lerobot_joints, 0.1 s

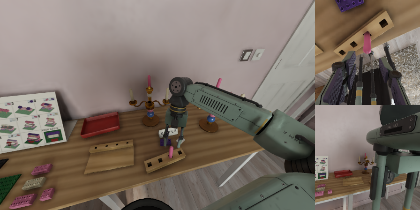R joints 93 107 -75 121 129 -102 63, 499 -146 153, -27 15 -95, -48 -88 0, 44. Torso joints 577. Base. Camera 241 -19 561, 78 -18 -59, -22 -98 0
{"j1.pos": 92.8, "j2.pos": 107.5, "j3.pos": -74.8, "j4.pos": 121.3, "j5.pos": 128.7, "j6.pos": -102.2, "j7.pos": 62.6, "grip.pos": 37, "t1.pos": 576.5, "forward.pos": 0.0, "left.pos": 0.0, "turn_left.pos": 0.0}

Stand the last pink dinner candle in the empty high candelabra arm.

{"j1.pos": 92.7, "j2.pos": 105.5, "j3.pos": -77.3, "j4.pos": 122.8, "j5.pos": 125.9, "j6.pos": -100.6, "j7.pos": 62.9, "grip.pos": 25, "t1.pos": 576.5, "forward.pos": 0.0, "left.pos": 0.0, "turn_left.pos": 0.0}
